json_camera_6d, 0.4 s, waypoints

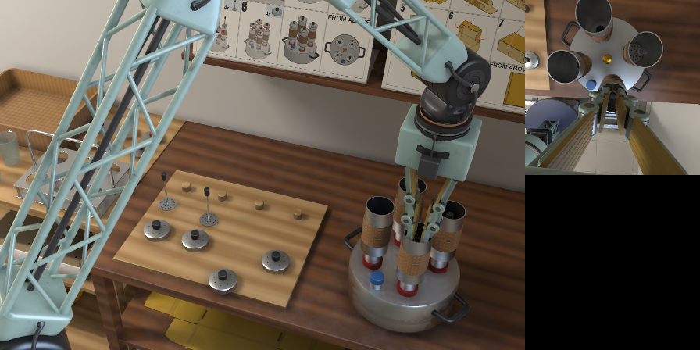R 293 99 1241, 0 76 65, 91 27 -32, 14. Camera 1145, 0 -76 -64
{"arm": {"position": [0.293, 0.099, 1.241], "rotation": [0.419, -0.589, 0.691, 0.908, 0.268, -0.321], "gripper": 0.014}}

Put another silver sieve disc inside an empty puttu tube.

{"arm": {"position": [0.293, 0.099, 1.241], "rotation": [0.418, -0.588, 0.692, 0.908, 0.268, -0.321], "gripper": 0.009}}
